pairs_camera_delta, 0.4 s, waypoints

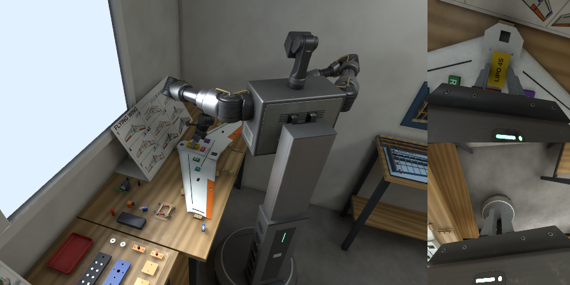R 502 -120 1705, -4 78 62, 99 12 -8, 12. L -123 7 1668, -39 65 66, 31 -58 75, 35. Base. Camera 1116, 4 -78 -62

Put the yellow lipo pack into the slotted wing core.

R: position x=+0 y=+0 z=+0 | L: position x=-1 y=+9 z=+7 grip=-35 | base forward=+0 left=+0 turn_left=+0.0
